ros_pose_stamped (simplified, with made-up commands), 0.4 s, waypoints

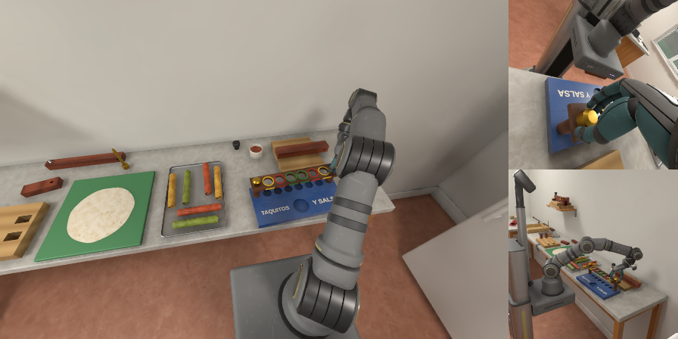R 414 -210 110, 0 0 -100, -74 67 0, 33, tips 13 16 105, 18 62 105, 4 62 105. Base. Head -10 50. Camera 16 145 630, 63 -11 -77, -17 -99 0
pose: {position: {x: 0.4135, y: -0.2101, z: 0.1103}, orientation: {x: 0.403, y: -0.915, z: -0.001, w: 0.000}}
gripper: {position: 0.0332}
thumb: {thumb_x: 0.0132, thumb_y: 0.0163, thumb_z: 0.1046}
index: {index_x: 0.0180, index_y: 0.0622, index_z: 0.1052}
middle: {middle_x: 0.0038, middle_y: 0.0620, middle_z: 0.1050}
base: {forward: 0.0000, left: 0.0000, turn_left: 0.000}
head: {pan: -0.173, tilt: 0.872}

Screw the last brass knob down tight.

pose: {position: {x: 0.4137, y: -0.2099, z: 0.1103}, orientation: {x: 0.401, y: -0.916, z: 0.000, w: 0.000}}
gripper: {position: 0.0191}
thumb: {thumb_x: 0.0127, thumb_y: 0.0228, thumb_z: 0.1047}
index: {index_x: 0.0180, index_y: 0.0542, index_z: 0.1052}
middle: {middle_x: 0.0038, middle_y: 0.0540, middle_z: 0.1050}
base: {forward: 0.0000, left: -0.0001, turn_left: 0.000}
head: {pan: -0.171, tilt: 0.872}
